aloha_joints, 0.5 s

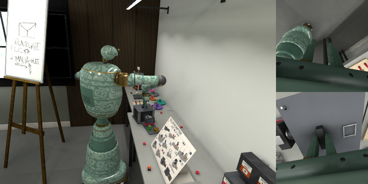R joints 98 47 -124 117 96 -72 123, 380 -225 155, 0 0 -100, 50 87 0, 16. L joints 13 66 -18 126 107 -121 -19, 333 357 197, -1 0 -100, 98 -18 -1, 32. Torso joints 383. Base. Camera -946 -1205 919, 73 59 -35, 64 -77 4
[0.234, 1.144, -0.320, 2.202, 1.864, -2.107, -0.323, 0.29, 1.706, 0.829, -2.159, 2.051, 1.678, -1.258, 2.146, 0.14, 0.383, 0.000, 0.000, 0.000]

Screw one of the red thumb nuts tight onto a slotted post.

[0.234, 1.145, -0.320, 2.202, 1.864, -2.107, -0.323, 0.29, 1.719, 0.832, -2.158, 2.062, 1.691, -1.267, 2.151, 0.23, 0.383, 0.000, 0.000, 0.000]
